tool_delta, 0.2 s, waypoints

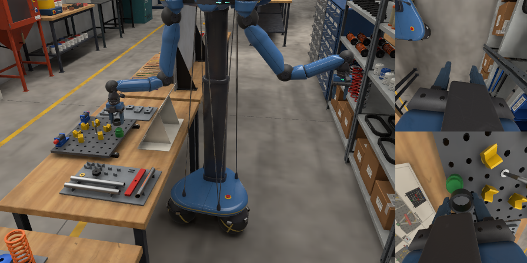R -498 908 1797, 0 100 1, -98 0 17, 53. L 781 742 1741, 1 100 0, 96 -1 -28, 47. Base. Camera 1028, -1 48 88, 100 2 0

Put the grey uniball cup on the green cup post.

R522486506500501500489 L500500500 B500500500
